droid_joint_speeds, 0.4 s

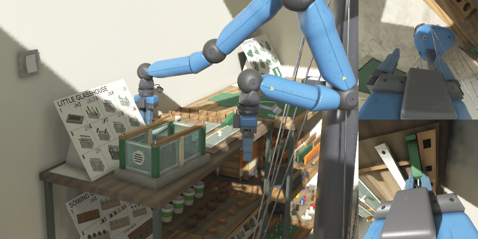R joints 18 39 38 0 -77 -84, 610 -382 49, 0 1 -100, 91 -41 -1, 19. L joints 15 -35 142 0 -107 -15, 212 251 155, 0 0 -100, 0 -100 0, 94. Torso joints 776. Base. Camera 301 1917 734, 7 -96 -28, -100 -7 1

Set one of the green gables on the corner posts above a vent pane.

[0.00, -0.09, 0.33, 0.00, -0.24, 0.00, 1.00, 0.00, 0.00, 0.00, 0.00, 0.00, 0.00, 0.00, 0.000, 0.000, 0.000, 0.000]
